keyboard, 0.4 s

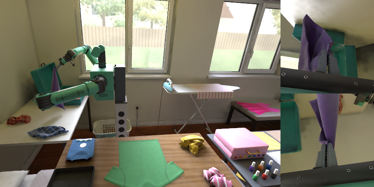R -836 371 1556, -71 68 -20, 27 0 -96, 2. L -898 690 1415, -11 54 83, -99 0 -14, 4. Base. Camera 1646, 1 37 93, 100 -4 0

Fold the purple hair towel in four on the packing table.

R> a4 f25 w26 i2 q9 l4 x2 L> a1 r32 s48 k5 l1 z2
